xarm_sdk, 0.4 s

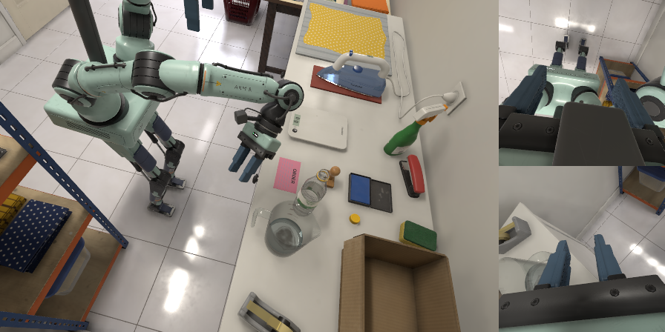R 477 -312 173, -30 -63 -71, -76 61 -22, 35. L 294 -47 406, 0 0 -100, 0 -100 0, 94. Camera 526 -671 769, -4 54 -84, 97 23 10
right.set_servo_cartesian([477.2, -312.1, 173.5, -162.7, -41.6, -140.1])
right.set_gripper_position(316)
left.set_servo_cartesian([294.2, -47.2, 406.1, 180.0, 0.0, 0.0])
left.set_gripper_position(850)

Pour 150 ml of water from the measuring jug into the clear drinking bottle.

right.set_servo_cartesian([532.7, -320.6, 128.9, -171.8, -65.1, -108.5])
left.set_servo_cartesian([293.6, -47.3, 406.1, 180.0, 0.0, 0.0])
